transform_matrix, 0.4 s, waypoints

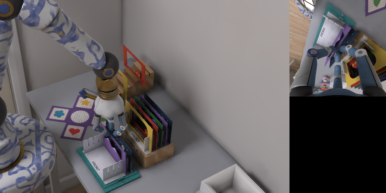R 405 24 907, 5 -1 -100, 94 35 4, 16, tips 0 -16 146, 14 8 146, -14 8 146. Base. Camera 267 -954 1888, 18 74 -65, 98 -21 4
matrix: -0.347 0.937 0.047 0.405 0.938 0.348 -0.005 0.024 -0.021 0.043 -0.999 0.907; gripper: 0.016; thumb: 0.000 -0.016 0.146; index: 0.014 0.008 0.146; middle: -0.014 0.008 0.146
base: 0.000 0.000 0.000

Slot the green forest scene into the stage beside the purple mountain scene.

matrix: -0.343 0.938 0.047 0.410 0.939 0.344 -0.002 0.071 -0.018 0.044 -0.999 0.970; gripper: 0.036; thumb: 0.000 -0.026 0.147; index: 0.022 0.013 0.147; middle: -0.023 0.013 0.146
